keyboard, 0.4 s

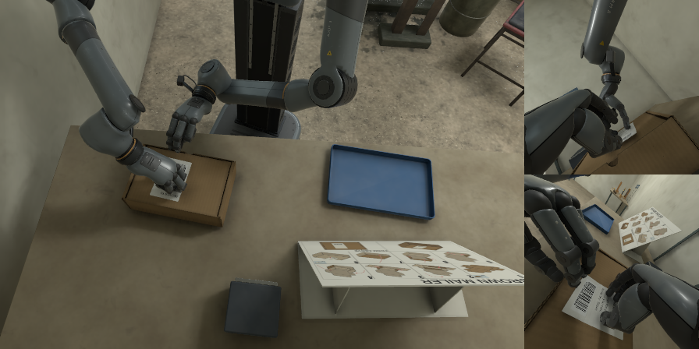R -200 826 370, -1 100 -1, 94 1 -35, 28, tips 17 25 123, 26 69 124, 6 69 124, -13 40 66. L -185 804 464, -28 64 -72, 18 77 61, 21, tips 17 -28 123, 25 -65 125, 6 -65 125, -13 -40 66. Base. Camera 921, 4 90 43, 100 -5 0

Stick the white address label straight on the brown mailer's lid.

R> z10 thumb 0 -1 0 middle 0 1 0 L> f1 w1
